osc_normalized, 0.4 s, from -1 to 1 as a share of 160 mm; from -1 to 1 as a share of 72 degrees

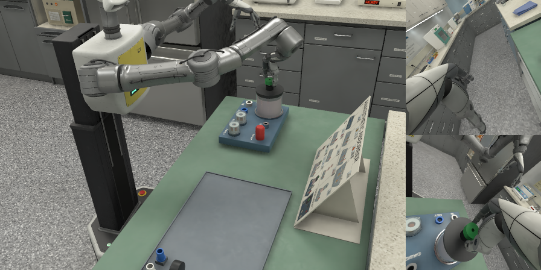R 637 183 193, 0 1 -100, -63 78 1, 28, tips 14 20 134, 16 81 136, 7 48 80, -11 43 71. L 443 542 274, -1 -1 -100, -93 -36 1, 104, tips 9 10 133, 25 -112 135, 7 -113 135, -11 -113 131. Base. Camera 889 -1303 954, -29 77 -56, 95 31 -7

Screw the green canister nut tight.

[0.000, -0.007, -0.002, -0.003, 0.002, 0.005, 0.50, 0.002, 0.013, 0.000, 0.000, -0.016, 0.000, 0.000, 0.000, 0.000, 0.000, 0.000, 0.000, 0.000, -0.008, 0.004, 0.000, 0.000, 0.000, -1.00, 0.000, 0.000, 0.000, 0.000, 0.000, 0.000, 0.000, 0.000, 0.000, 0.000, 0.000, 0.000, 0.000, 0.000, 0.000]
